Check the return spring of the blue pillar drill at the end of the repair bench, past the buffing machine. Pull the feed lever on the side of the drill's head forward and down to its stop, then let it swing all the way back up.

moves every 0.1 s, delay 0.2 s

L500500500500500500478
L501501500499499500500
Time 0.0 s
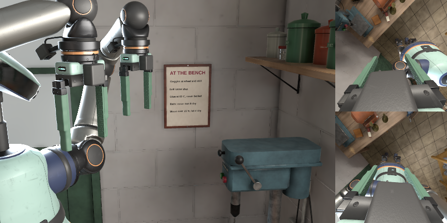C514 R458545393499600500448500415080e401512360 L476545457499600500448500414080e443520509

L503503500497497500500e504505506
L506506501494493499500e509510512
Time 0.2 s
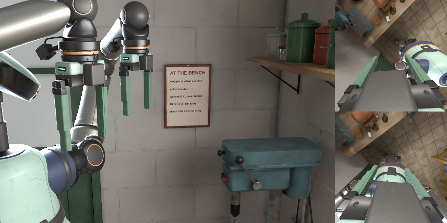C514 R458545393499600500448500415080e401512360 L476545457499600500449500414076e443520509

L511508501491490498500e512516518
L514510502489487498500e515520522
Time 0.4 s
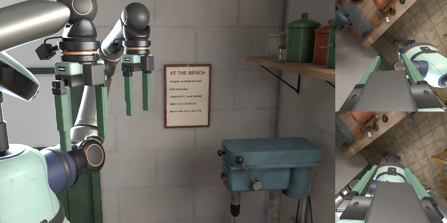C514 R458545393499600500448500415080e401512360 L477546457500600497451497413058e444521510

L516511503488486498500e511522522
L517511504488485498500e504521520
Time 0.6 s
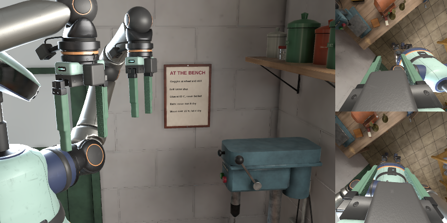C514 R458545393499600500448500415080e401512360 L480548457502599490459491409058e446524514

L518510504488485498500e497518517
L519509505488485498500e496519517
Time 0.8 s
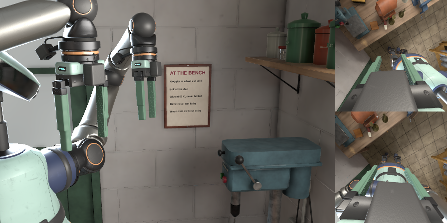C514 R458545393499600500448500415080e401512360 L484551458505598481469483406058e449529519

L519509506488486498500
L520510507488486498500
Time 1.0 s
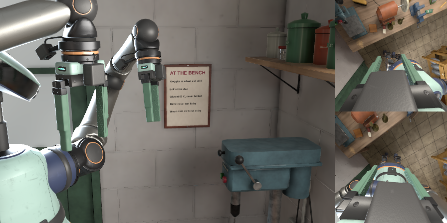C514 R458545393499600500448500415080e401512360 L488553459509596473480475405058e448533523

L522510508488485498500
L522510509488485498500
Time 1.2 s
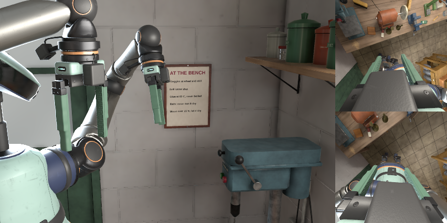C514 R458545393499600500448500415080e401512360 L492555460514593465490466406058e448538527

L522510510488485498500
L522510511488485497500e498530514
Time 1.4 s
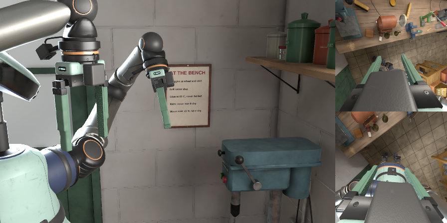C514 R458545393499600500448500415080e401512360 L497557462519589459500458409058e449544531

L522510513488485497500e498531512
L522511514488486498500
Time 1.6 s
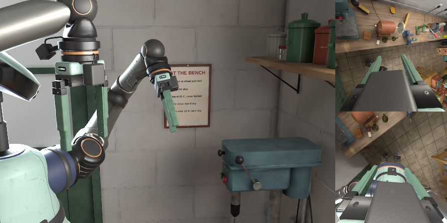C514 R458545393499600500448500415080e401512360 L502560464526584453509449414058e450551535

L523512514489486498500
L523512515489485498500
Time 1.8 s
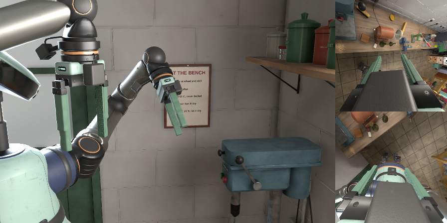C514 R458545393499600500448500415080e401511360 L507562467533579448517441421058e449558537

L522512516488485498500
L522512517488485498500
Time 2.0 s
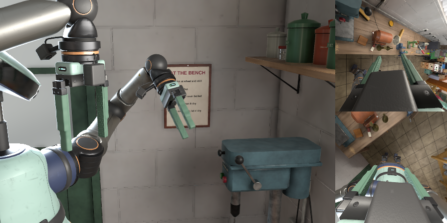C514 R458545393499600500448500415080e401511360 L512565470540574446524434429058e447564539

L522513517488485498500
L521513517488485498500
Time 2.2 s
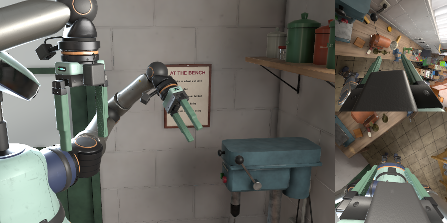C514 R458545393499600500448500415080e401511360 L517568473547568444531428438058e442567541

L519513517488485498500
L519514517488485498500
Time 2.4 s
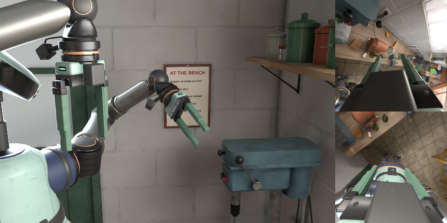C514 R458545393499600500448500415080e401511360 L522570476555562444536422449058e436569541

L519513516488485498500
L518514516489485498500
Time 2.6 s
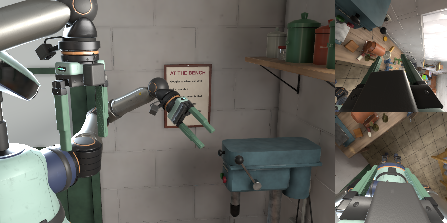C514 R458545393499600500448500415080e401511360 L526573480562556445540417461058e432572541

L517514516489485498500
L515512514488486498500
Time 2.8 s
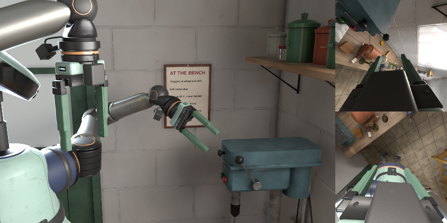C514 R458545393499600500448500415080e401511360 L530576484569550447543413474058e428573541

L514512512489486498500
L511510510492489498500
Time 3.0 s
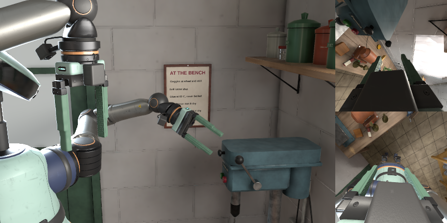C514 R458545393499600500448500415080e401511360 L534580487575544451544411487058e425573541

L506506506494493499500
L503503503496496499500
